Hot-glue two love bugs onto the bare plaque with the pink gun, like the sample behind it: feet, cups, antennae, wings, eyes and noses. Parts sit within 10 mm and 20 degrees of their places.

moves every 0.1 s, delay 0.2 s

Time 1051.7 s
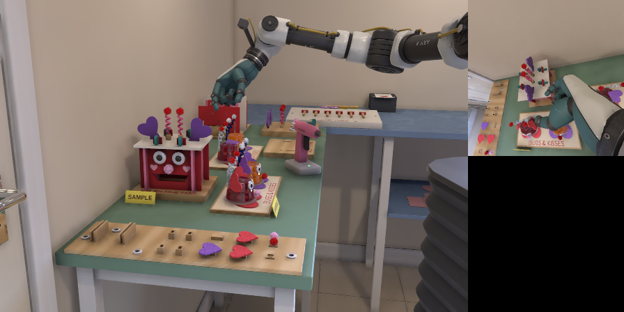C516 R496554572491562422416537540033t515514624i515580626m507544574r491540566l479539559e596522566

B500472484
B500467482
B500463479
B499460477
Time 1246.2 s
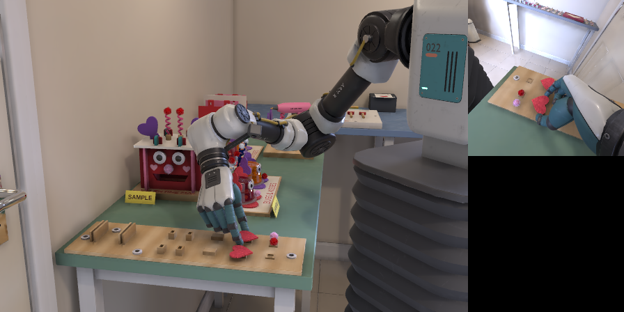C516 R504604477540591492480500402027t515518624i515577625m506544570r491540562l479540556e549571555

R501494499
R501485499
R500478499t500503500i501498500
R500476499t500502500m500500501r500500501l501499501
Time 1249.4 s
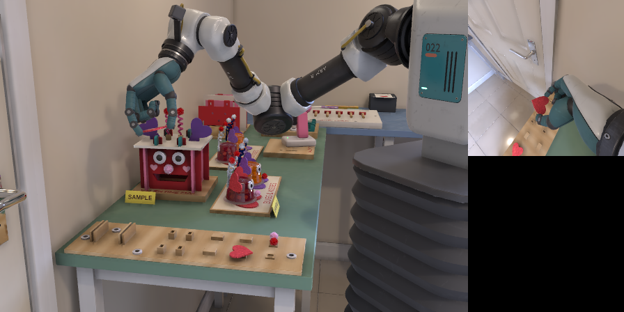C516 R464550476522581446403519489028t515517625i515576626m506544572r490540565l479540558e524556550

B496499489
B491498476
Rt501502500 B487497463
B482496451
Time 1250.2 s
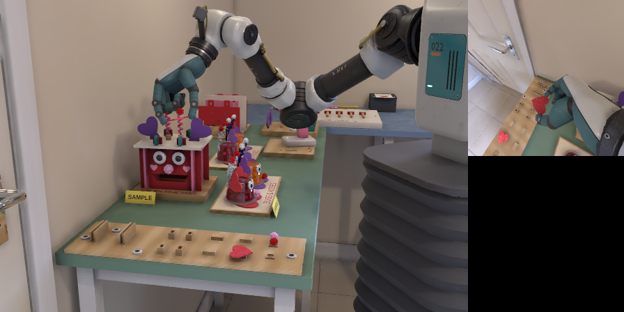C516 R475550509512581443402519508027t515518625i515576626m506544572r490540565l479540558e549555571

B471495419
Rt500504499i501496500m500500499r500500499l500500499 B470495418
Rm500500498r500500498l500500498 B471495421
Rt500504499i501495500m500500497r500500497 B473494425
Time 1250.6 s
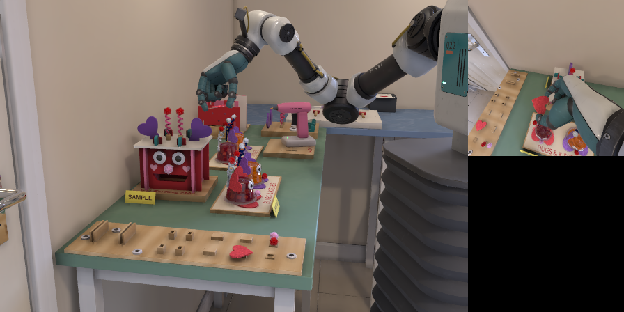C516 R497550545498581442407520530027t515518625i515576625m506544572r490540565l479540558e582556588

Ri500496500r500501498l500500498 B476495432
B479495441
Rt500502500i500498500 B483496452
Rl501500500 B487497463
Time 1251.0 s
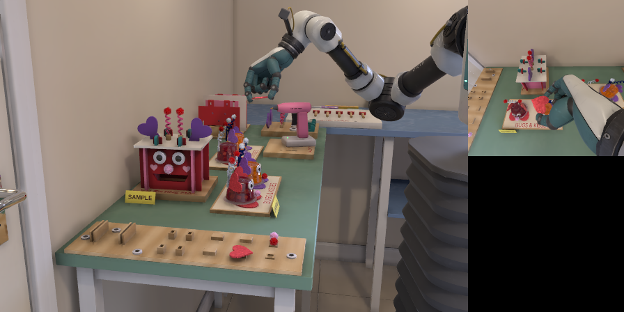C516 R520550569488581443413519546026t515519624i515576625m506544570r490541562l478540556e607556595

Rt500501500i500499500m500500501r500500501l501500501 B492498476
B496499489
Rm500500502r500500502l500500501
Rt500501500l500500501
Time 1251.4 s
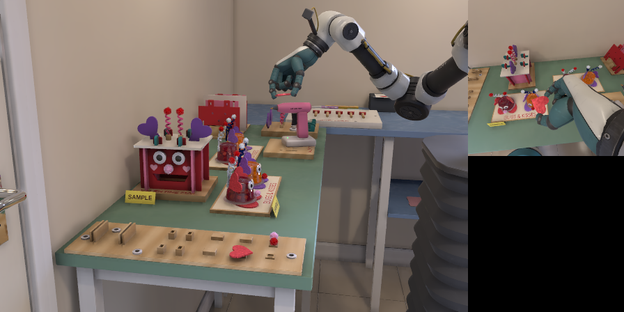C516 R534550580482581444418519554026t515518624i515576626m506544570r490541562l479540556e627556598

Rl500500501
Rm500500501
Ri500499500r500499501
Rl500500501
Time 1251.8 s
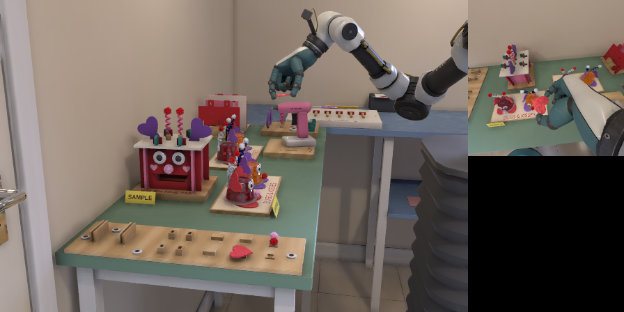C516 R533550580483581444418520554027t515518624i515576626m506544571r490541564l479540558e627556598

hold
Rm500500501
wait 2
R494506507502508500500
R487515517504516499500
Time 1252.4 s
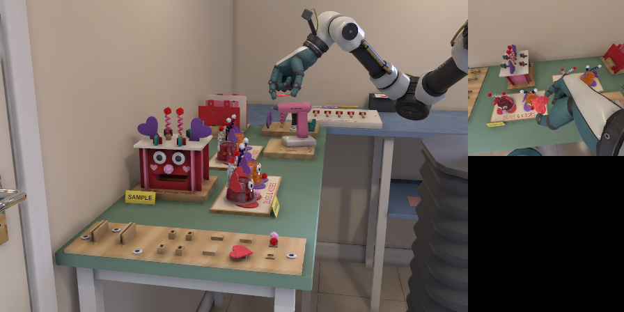C516 R533550580483581444418519554027t515518624i515576626m506544573r490540565l478540558e627556598

R478525528506527498500
R473530534507533497500
R471535537508537497500
R471536538508537496500
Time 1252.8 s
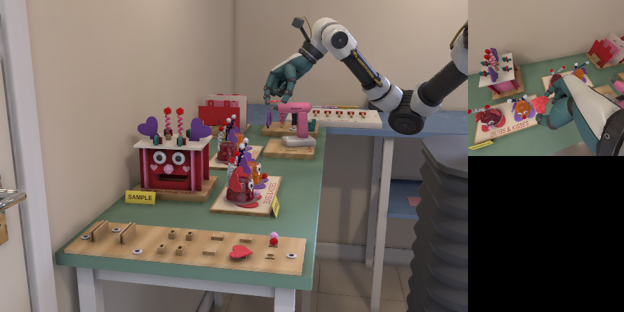C516 R526558590470585456438517576027t515518624i515576626m506544573r490540565l478540558e615568584

R471537539509538496500
R471536539509538496500
R472535537509537497500
R473532535509534497500
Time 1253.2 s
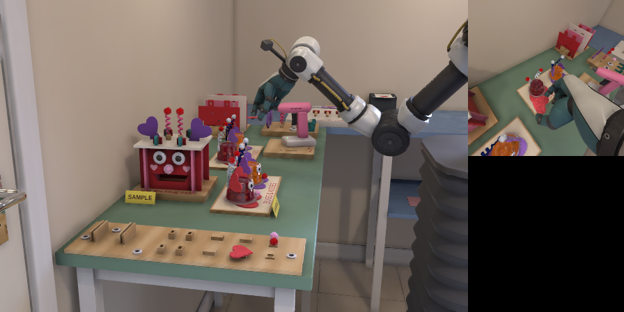C516 R515571604460589479475512596027t515518624i515576626m506544573r490540565l478540558e603573568

R477525528508528498500
R483518520506521498500
R490510511504512499500
R497503505502506500500
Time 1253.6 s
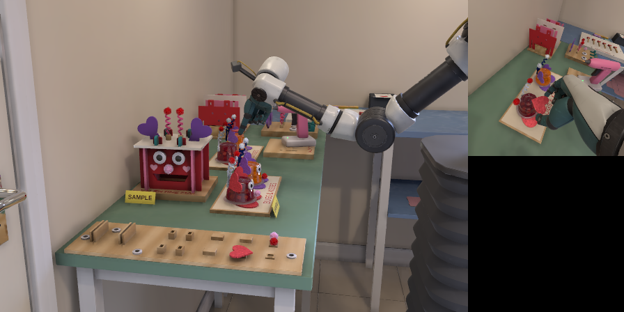C516 R505583617460591504516503599027t515518624i515576626m506544573r490540565l478540558e590569558

hold
hold
hold
hold
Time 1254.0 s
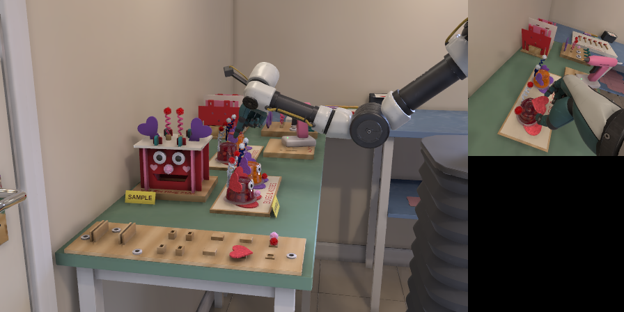C516 R504585620461591509524500597027t515518624i515576626m506544573r490540565l478540558e586566556

hold
hold
R502497498
hold
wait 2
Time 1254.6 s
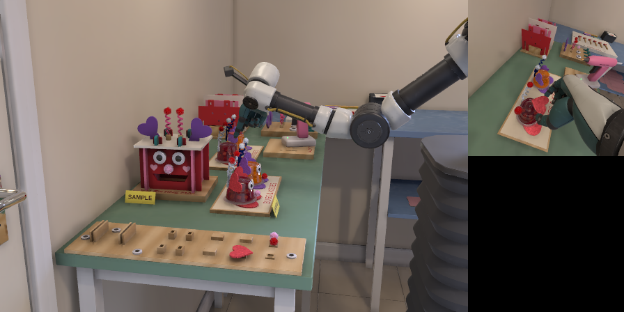C516 R504585619461591509524500597027t515518624i515576626m506544573r490540565l478540558e586566556

R499506499504499500500
R497513499507499499500
R497518498508499499500
R497513498506500500500
R499510499
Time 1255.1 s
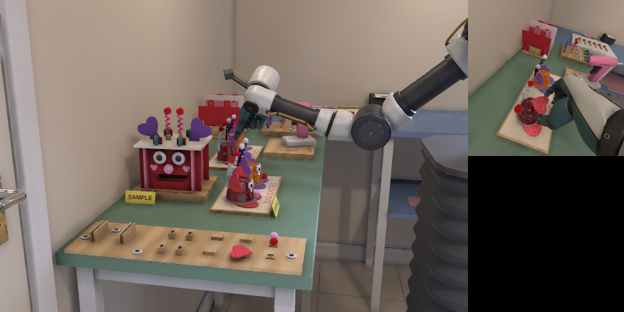C516 R503588620461591514523495597027t515518624i515576626m506544573r490540565l478540558e587568554

R500506499
R501502499501500500500
hold
R501498499
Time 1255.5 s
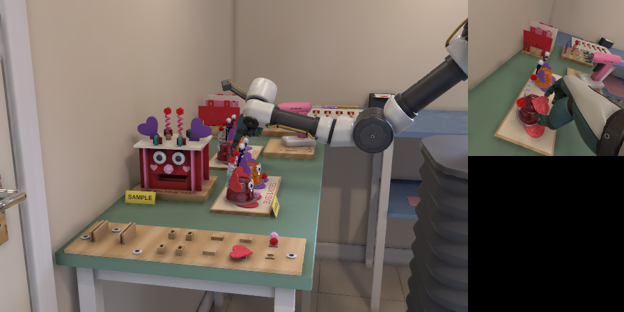C516 R502592620461591517523491597027t515518624i515576626m506544573r490540565l478540558e587569553

R501498499
hold
Rt500501500i500499500
Rt500501500i500500501
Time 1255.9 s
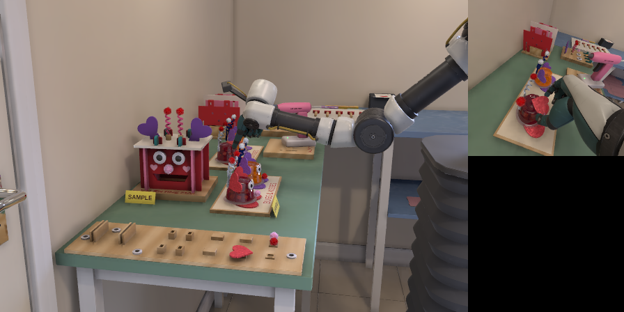C516 R502593620461590518523490597027t515518624i515576626m506544573r490540565l478540558e587569553

Rt500498500i500502500
Rt500495500i500504500
Rt500492500i500507499
Rt500494500i500505499m500500501r500500501l500500501
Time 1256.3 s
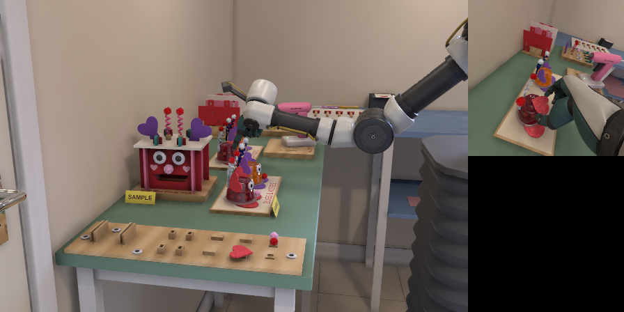C516 R502593620461590518523491597028t515518624i515577626m506544573r490540565l478540558e587569553

hold
hold
hold
hold
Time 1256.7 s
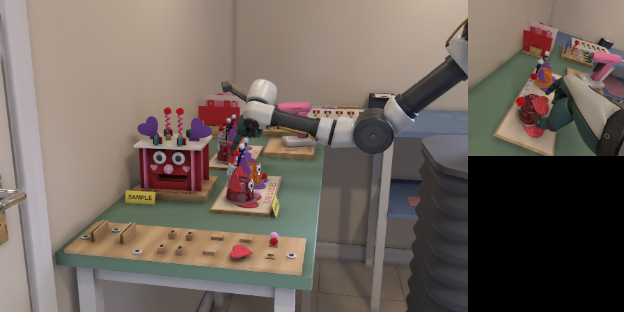C516 R502593620461590518523491597038t515510624i515583625m506544574r490540566l478540559e587569553

R503488498
R506477497
R511465495
R514462493501498500500
R513470496503493498500
R510484500506487496500
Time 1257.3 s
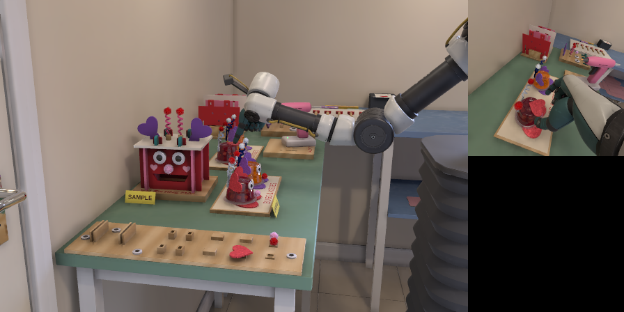C516 R504586619461590518523491597038t515510624i515583625m506544574r490540566l478540559e588569554

R510496505511479493500
R513499508516473490500
R523500509520471485500
R533498511523473481500
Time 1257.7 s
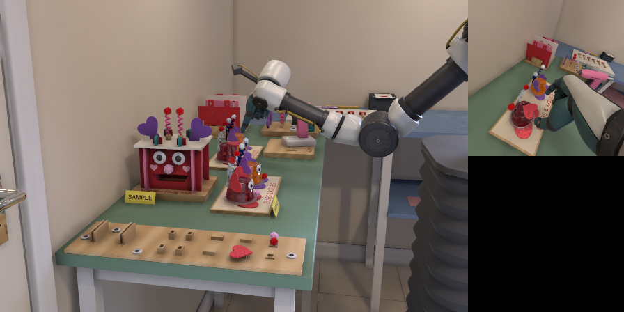C516 R508579619462591519508483598038t515510624i515583625m506544574r490540566l478540559e592572555

R546498513523477476500
R555499515523482471500
R561501516522487468500
R564503516521490466500
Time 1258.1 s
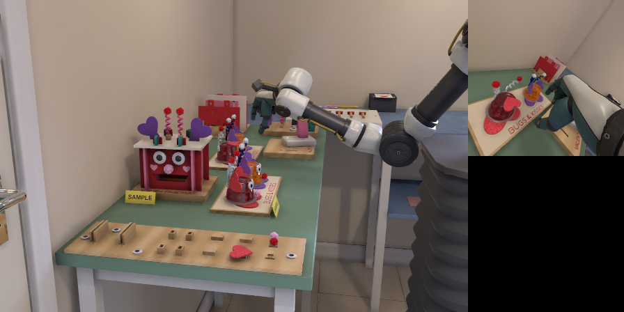C516 R520579624475591533467460585038t515510624i515583625m506544574r490540566l478540559e608580562

R564503517520492465500
R563503516520492464500
R559502516519492464500
R553502514519491464500
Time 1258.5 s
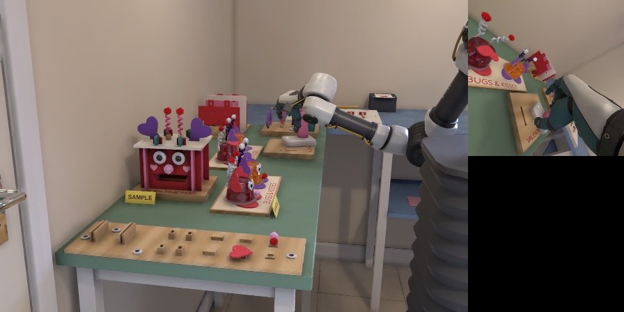C516 R545580632506582556437460566038t515510624i515583625m506544574r490540566l478540559e628581570

R546501513518490464500
R540501512518489464500
R533500511517487464500
R528500510517486464500
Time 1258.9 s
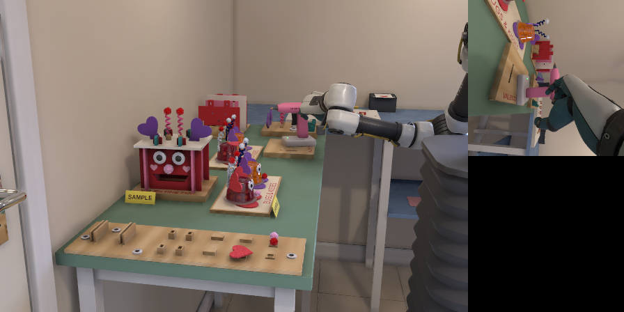C516 R567580639532556577415480549038t515510624i515583625m506544574r490540566l478540559e648577579

R521501509516485465500
R517501509516485465500
R512501508516485465500
R509501508516485465500
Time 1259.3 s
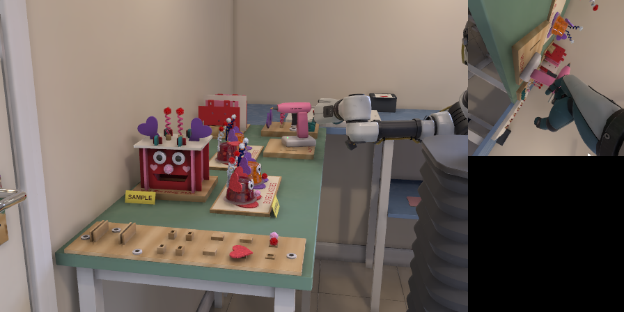C516 R579579644533516593406518530038t515510624i515583625m506544574r490540566l478540559e664565588

R505502507516485465500
R502502506516484465500
R500502506517484466500
R498501506518484466500
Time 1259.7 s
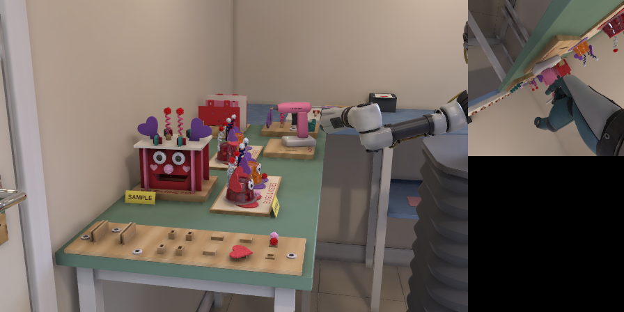C516 R581579647516487598416550520038t515510624i515583625m506544574r490540566l478540559e669559591

R496501506519485466500
R494501505519486466500
R493500505520487467500
R492499506521487467500
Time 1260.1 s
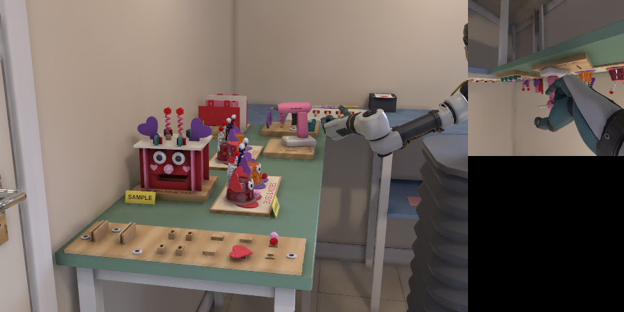C516 R579579650481462590445581522038t515510624i515583625m506544574r490540566l478540559e673550596

R491499506523487467500
R491499506524488467500
R490499506524489468500
R490498507525490469500
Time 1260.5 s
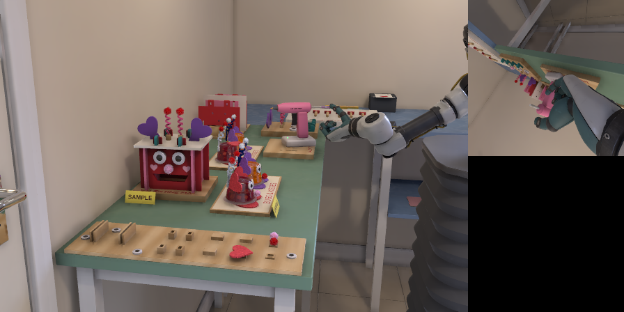C516 R576579651452454575473589537038t515510624i515583625m506544574r490540566l478540559e673547598

R490497507526491469500
R491497508527491469500
R491498508527492470500
R491499508528493470500
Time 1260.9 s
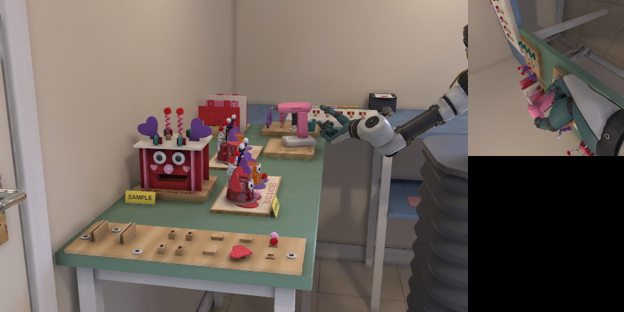C516 R570579654422461548505574567038t515510624i515583625m506544574r490540566l478540559e671544600

R492499509528495470500
R492499509528495470500
R494499510528496471500
R495500510526496473500
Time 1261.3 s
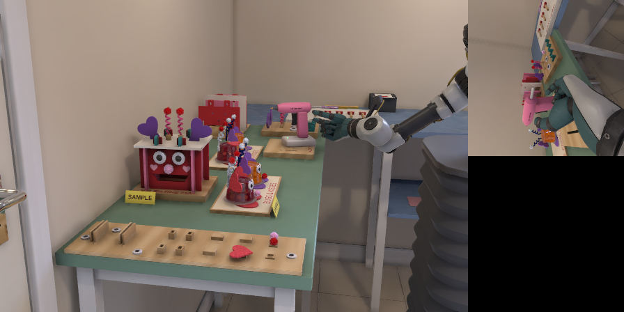C516 R567580657407481530521539590038t515510624i515583625m506544574r490540566l478540559e669543601

R497501508521498479500
R497500506515498485500
R499500502508499492500
R499498500
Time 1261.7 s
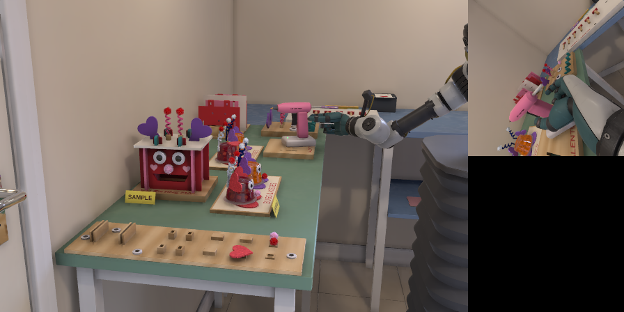C516 R565582660403502523523505597038t515510624i515583625m506544574r490540566l478540559e668543601

hold
hold
hold
hold
R499498499
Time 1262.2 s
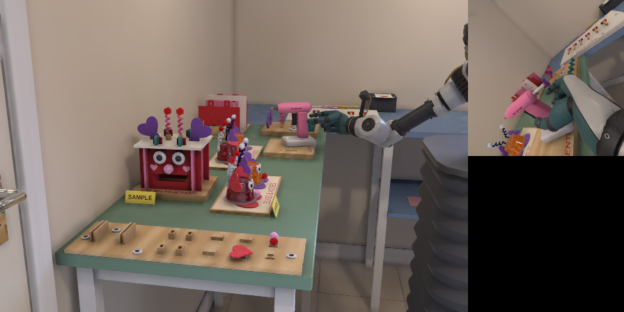C516 R565582661403507523522497597038t515510624i515583625m506544574r490540566l478540559e668543601

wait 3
Rt500499500i500501501m500500501
Rt500494501i501507501m499501512r500499505l501499501
Rt500487501i503512501m498512533r499502527l502497513
Rt500482499i505517499m498541546r496528551l499509538
